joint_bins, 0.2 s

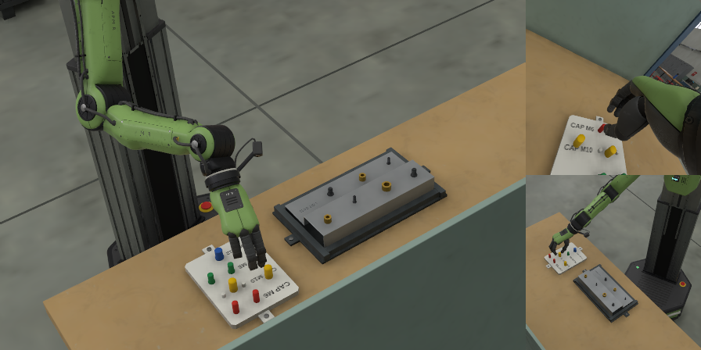R joints 14 33 86 -61 47, 573 -462 102, 20 -11 -97, 71 -67 22, 22, tips 15 28 124, 24 66 125, 6 65 125, -10 40 66. Torso joints 818. Base. Camera 1246 -1347 1271, -44 61 -66, 85 52 -8

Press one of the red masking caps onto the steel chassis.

151 121 95 118 124 61 128 128 128 128 128 128 128 128 128 128 128 128 128 128 128 128
